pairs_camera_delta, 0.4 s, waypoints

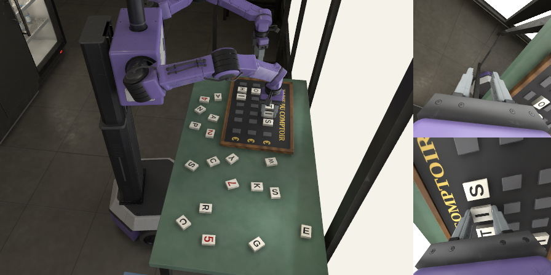R 275 -108 1566, 0 70 72, -99 -11 11, 42. L 267 -417 1816, 0 69 72, 24 70 -67, 41. Base. Camera 1896, 1 -70 -72

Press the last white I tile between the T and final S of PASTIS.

R: position x=+0 y=-2 z=-2 rotation rx=-0.1 ry=-0.3 rz=+0.2 grip=-10 | L: position x=+3 y=+1 z=+2 rotation rx=+0.0 ry=-0.2 rz=+0.2 | base forward=+0 left=+0 turn_left=+0.0
